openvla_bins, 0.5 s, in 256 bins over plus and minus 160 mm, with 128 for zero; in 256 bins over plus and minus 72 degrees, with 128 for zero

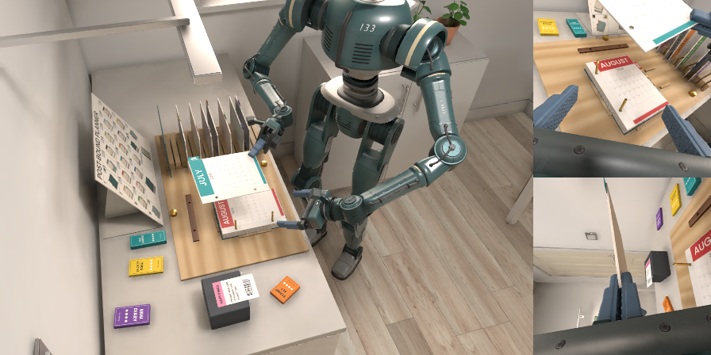R -45 -70 1434, -49 65 -58, -24 54 80, 3. L 68 93 1374, -80 3 60, 41 -70 59, 110. Base. Camera 1199, 2 -70 -72

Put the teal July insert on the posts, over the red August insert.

173 170 185 121 147 126 0 128 128 128 128 128 128 255 128 128 128
